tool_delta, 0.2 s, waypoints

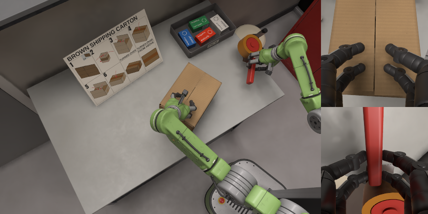R 467 1114 608, -31 94 17, -93 -34 18, 15, tips 19 -16 144, 18 16 145, -18 16 145, -18 -16 145. L 115 1011 371, 35 77 54, 84 0 -55, 30, tips 18 23 146, 18 -23 147, -18 -22 147, -18 23 147. Base. Camera 2076, 2 94 33, 100 -2 0

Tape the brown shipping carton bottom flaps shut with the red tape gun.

R492526489481495540485t499520490i500469483m500469483r500531483 L497501505500500500499t500500500i500500499m500502500r500498500 B500500500
